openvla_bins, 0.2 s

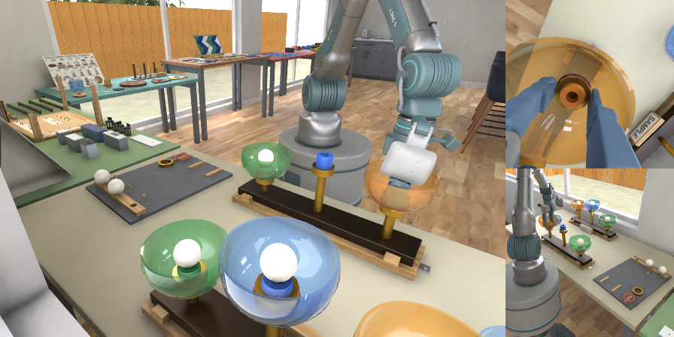R 295 67 617, -3 92 39, -38 35 -86, 54. Base. Camera 484, 1 -90 -44

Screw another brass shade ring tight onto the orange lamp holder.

122 126 132 127 192 159 129 128 128 128
